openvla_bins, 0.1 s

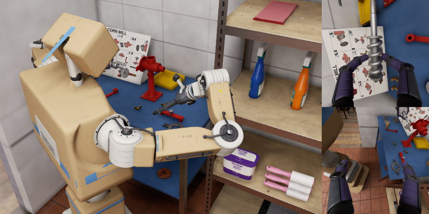R 27 -18 1365, -57 23 79, 61 -52 60, 126, tips 0 -74 146, 0 74 147. L -295 -253 1998, 60 24 76, -37 93 0, 31, tips 0 23 146, 0 -25 146. Base. Camera 1104, -2 -82 -57

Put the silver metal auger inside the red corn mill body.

128 128 128 128 128 128 255 128 128 128 128 128 128 129 122 130 139 132 121 33 128 128 128 128 128 128 128 128 128
